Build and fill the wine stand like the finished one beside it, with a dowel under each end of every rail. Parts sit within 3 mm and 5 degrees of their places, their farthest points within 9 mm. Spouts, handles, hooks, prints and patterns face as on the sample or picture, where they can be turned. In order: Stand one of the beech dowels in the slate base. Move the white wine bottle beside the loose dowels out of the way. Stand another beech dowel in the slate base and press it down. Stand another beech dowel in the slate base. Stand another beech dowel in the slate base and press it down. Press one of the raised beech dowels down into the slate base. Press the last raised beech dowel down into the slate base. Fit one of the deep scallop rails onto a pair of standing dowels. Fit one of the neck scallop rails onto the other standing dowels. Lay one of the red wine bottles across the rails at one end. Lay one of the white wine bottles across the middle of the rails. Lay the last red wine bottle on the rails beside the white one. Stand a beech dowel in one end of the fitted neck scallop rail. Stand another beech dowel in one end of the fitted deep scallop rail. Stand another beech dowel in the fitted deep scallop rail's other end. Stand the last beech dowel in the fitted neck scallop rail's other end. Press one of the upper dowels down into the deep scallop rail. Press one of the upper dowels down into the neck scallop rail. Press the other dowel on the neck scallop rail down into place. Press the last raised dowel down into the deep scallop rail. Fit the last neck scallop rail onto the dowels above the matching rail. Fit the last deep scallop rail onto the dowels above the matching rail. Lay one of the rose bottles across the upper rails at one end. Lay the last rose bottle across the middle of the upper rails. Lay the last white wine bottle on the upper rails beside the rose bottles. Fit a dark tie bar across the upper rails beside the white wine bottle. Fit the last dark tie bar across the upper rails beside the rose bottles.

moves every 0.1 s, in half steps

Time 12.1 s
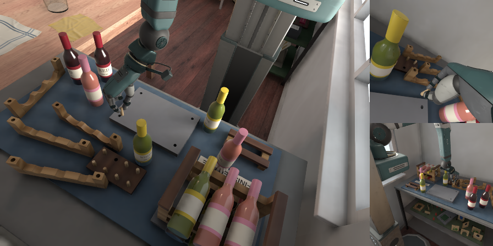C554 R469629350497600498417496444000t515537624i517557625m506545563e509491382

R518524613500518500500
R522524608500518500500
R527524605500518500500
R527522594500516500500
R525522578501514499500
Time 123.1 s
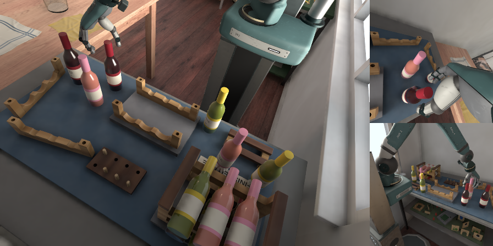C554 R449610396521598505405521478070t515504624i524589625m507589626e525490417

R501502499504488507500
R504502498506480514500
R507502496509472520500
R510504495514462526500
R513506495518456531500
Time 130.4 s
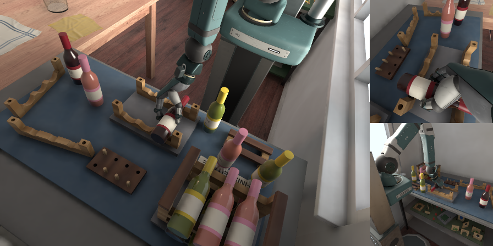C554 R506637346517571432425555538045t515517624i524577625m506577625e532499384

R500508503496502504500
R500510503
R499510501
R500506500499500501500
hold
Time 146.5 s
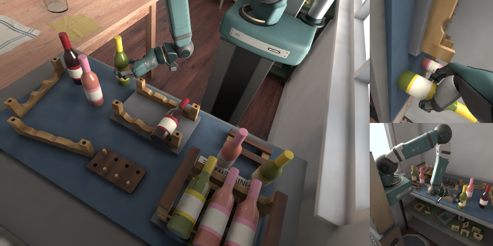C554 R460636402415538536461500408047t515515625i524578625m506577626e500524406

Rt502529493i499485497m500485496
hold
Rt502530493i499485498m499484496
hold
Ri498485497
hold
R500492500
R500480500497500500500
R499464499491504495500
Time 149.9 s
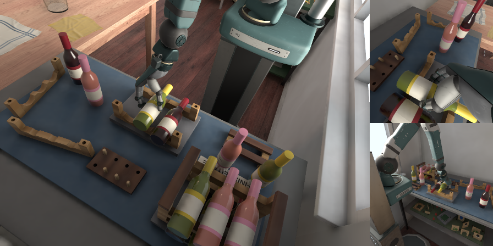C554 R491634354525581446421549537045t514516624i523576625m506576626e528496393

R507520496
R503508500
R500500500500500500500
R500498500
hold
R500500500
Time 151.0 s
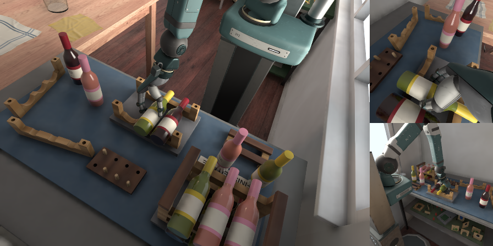C554 R492639353523580444423550539045t514516624i523576625m506576626e525500390

R500498500
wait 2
R500500500t501516498i500493499m500492498
Rt500501500i500500501m500499500
Rt500498500i500502500m500502500
Rt500497500i500504500m500504500
Rt500494499i500508499m500508499
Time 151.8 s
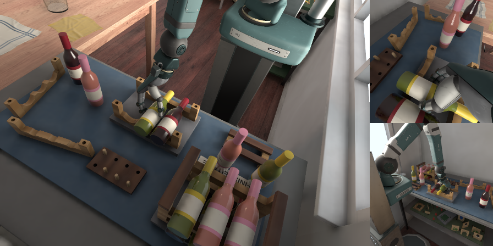C554 R492639353523580444423550539051t514513625i523578626m506578626e525500390

Rt501495500i500506500m500506500
Rt501497500i500503500m500503500
Rt501500500
Rt500502500
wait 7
R497488509500502500500
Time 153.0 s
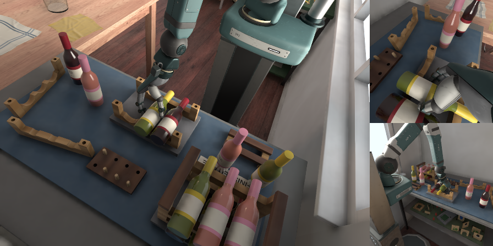C554 R492639353523580444423550539059t515510624i523584625m506584626e525500390

R495474517500504500500
R490454526
R484440532504498501500t500505500i501495500m500495500
R472426539514480500500
R458422545523462499500i500495500
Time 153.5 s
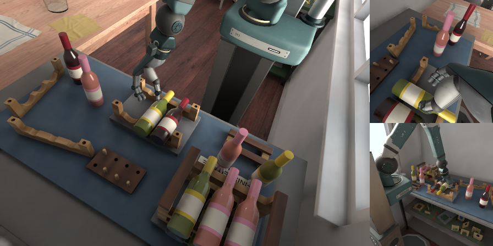C554 R487625362526583451420547537051t515514624i524580625m506579626e531491399

R439424550525450499500t500504500i500498500m500498499
R428430553524450498500t500499500
R420436551523452496500t500501500
R414442548520452497500
R408446543518454495500
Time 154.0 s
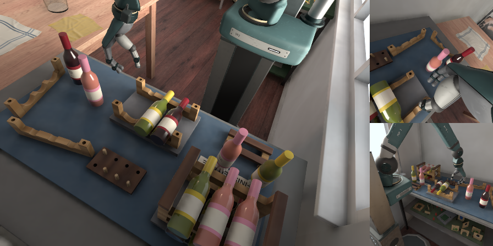C554 R468608375543589483411544508048t515515624i524579625m506578625e532487409

R406448538514456494500
R405450537514458494500
R404454538511458494500
R404458538510462493500
R401460539508464494500
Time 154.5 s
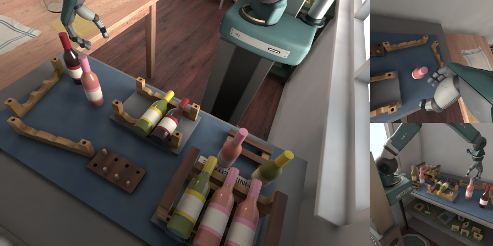C554 R444596386549586510416550482048t515516624i524579625m506578625e520495411

R401462536507464493500
R399466534505464494500
R403478533505462494500
R408492531504458493500
R430514525504458493500
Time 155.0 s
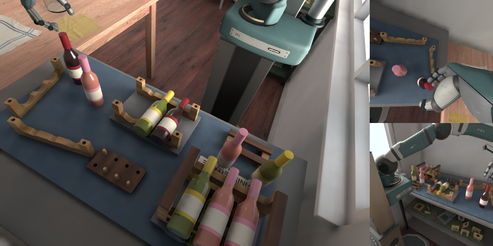C554 R420590395548582531430557458048t515516624i524579625m506578625e502518412

R457538514503458494500
R480546503501464496500
R494540500501474496500
R499524499500486497500
hold
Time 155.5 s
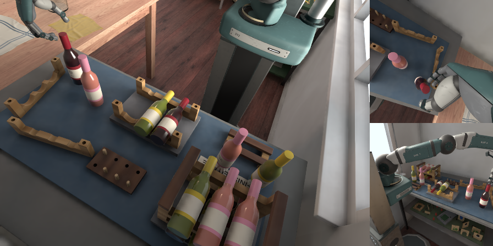C554 R416599397543580543444560443048t515516624i524579625m506578625e494536412

hold
R500500500
hold
R500504500500500500500
R500516500
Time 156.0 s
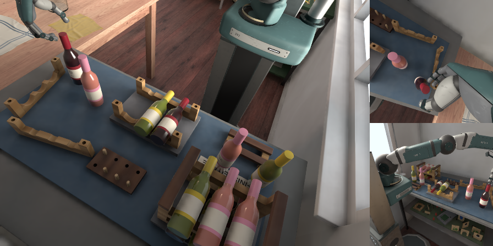C554 R416600397542580543444560443048t515516624i524579625m506578625e494536411

R500530500
R500544500
R500548500
R500542500
R500530500
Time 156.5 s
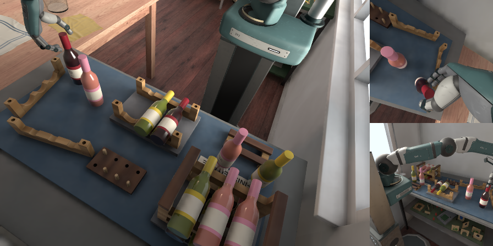C554 R416610397543580543444560443048t515516624i524579625m506578625e494539411

R500518500
hold
hold
hold
Ri500497500m500498501
Ri500495500m500496501
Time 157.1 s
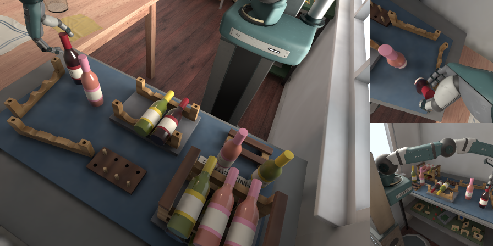C554 R416612397542580543444560443047t515516624i524577625m506577625e494540411

Ri500495500m500496500
Ri500495500m500495500
Ri500495500m500494500
Ri500495500
Ri500495500m500495500
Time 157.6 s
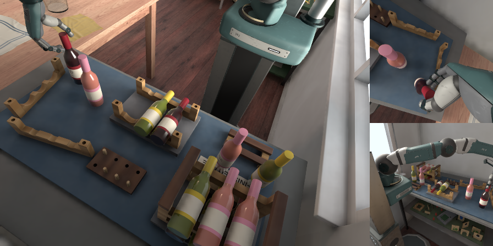C554 R416612397542580543444560443039t515515624i524569626m506569626e494540411

Ri500495500m501494500
Ri500494500
Ri500494500m500494500
Ri500494500m500499500
Ri500494500
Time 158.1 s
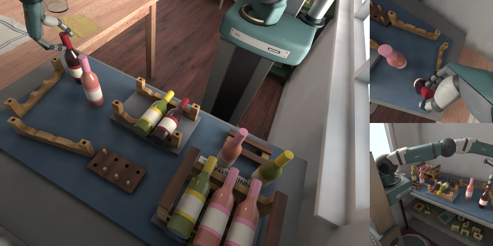C554 R416612397542580543444560443034t515514624i524562626m507564626e494540411

Rt500505500i500498500m500497499
Rt501514499i499496498m500494498
Rt501518497i498494497m499492497
Rt501516497
Rt501515497i498492497m500492496
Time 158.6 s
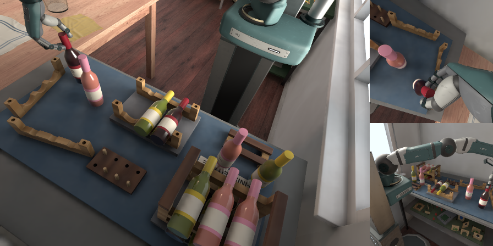C554 R415611397542580543443560443027t516520624i524562625m506563625e494540411

R503502500t500515498i498490497m500490496
Rt500516497i498489496
Rt500517497i498488496m500489496
R501494501
R501482501
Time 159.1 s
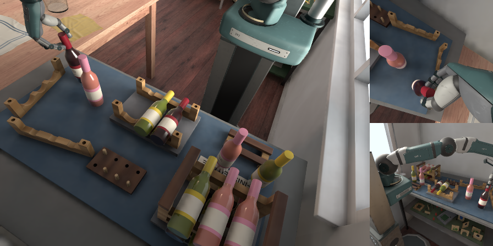C554 R415611397542580543443560443024t516523623i524561625m506562625e494539411

R506470503499508504500m499489495
R514460505496520513500t500515496i498486495m499488495
R530462509494530521500t501515497i498486496
R547476514492536526500t501516496m500491497
R561488519488540527500
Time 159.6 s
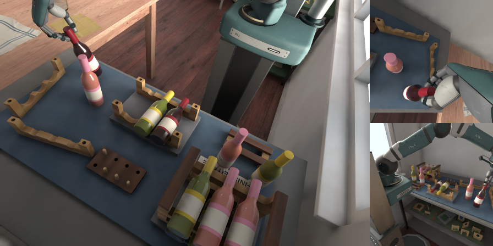C554 R422604399537588530423547455017t515525624i524558625m506556624e503516414

R576496524484544532500m500493497
R584502524481546532500
R580504523481542529500
R564508519484534523500
R539514514489522514500
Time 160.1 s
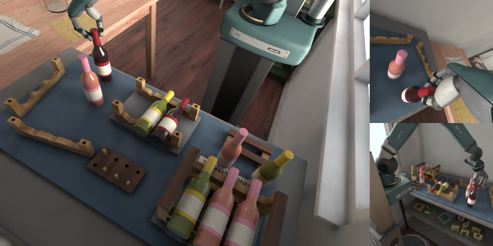C554 R440606403519598505404519482017t515525624i524558626m506556624e522492419

R519518506493512507500
R506518503
R501516501
R500508500
hold
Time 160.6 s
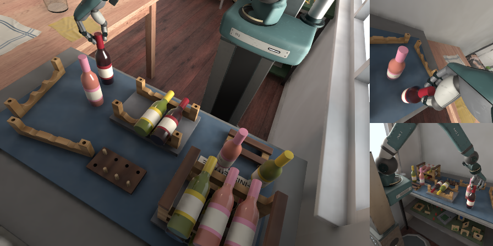C554 R441609404517599503403517485017t515525624i524557626m506556624e522491420

hold
R500498500
R500498500
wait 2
Ri497487495m500494498
R500498500
hold
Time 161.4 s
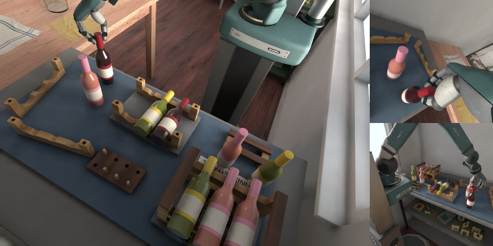C554 R441609404517598503403517484017t515525624i524557626m506556625e523491420

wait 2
R501502499t501510498i498492497m500496498
R501504499t500502500i500499500m500499500
R501506499t500498500i500502500m500502500
R501506499500502500500t500497500i500504500m500504500
Rt500493499i500511499m500513500
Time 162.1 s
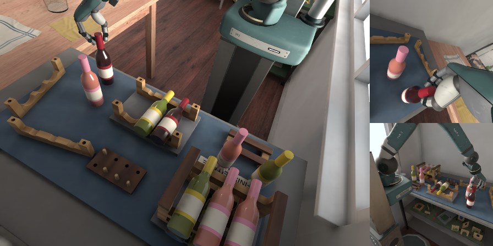C554 R441610403517599503403517485022t515522624i525560626m506558625e522492420

Rt501481500i501524499m500526500
R500500500500500500500t500479500i499529499m500529500
Rt500487500i499521500m500521500
Rt500496500
Rt500501500i500502500
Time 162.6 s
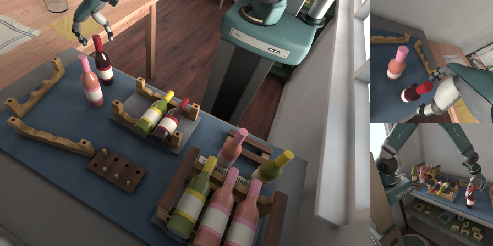C554 R441610403517599502403517485071t515503624i524590625m506589625e522492420

hold
hold
R500500500501498501500
R501502499503490506500
R504502498507482512500
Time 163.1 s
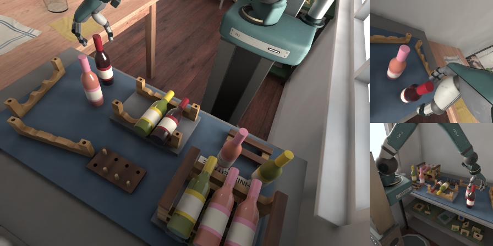C554 R441610403514599505403515481070t515504624i524589625m506589625e522492420

R507502496512472519500
R508502494515464525500
R510504493521458530500
R510506493525454535500
R510506493528452537500
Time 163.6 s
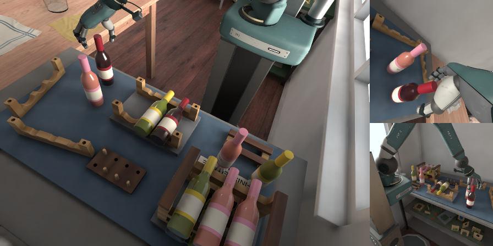C554 R442611403484596522414497450070t515504624i524589625m506589625e525490419

R511508491532454539500
R511510491534456540500
R510510493535460538500
R510510493537462540500
R510516495538464541500
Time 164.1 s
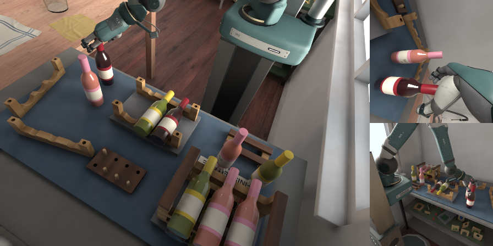C554 R443612401442573536440492420070t515504624i524589625m506589625e523492416

R510526495538468544500
R507542496537472543500
R506564497531480537500
R504580498524486530500
R504582498515492525500
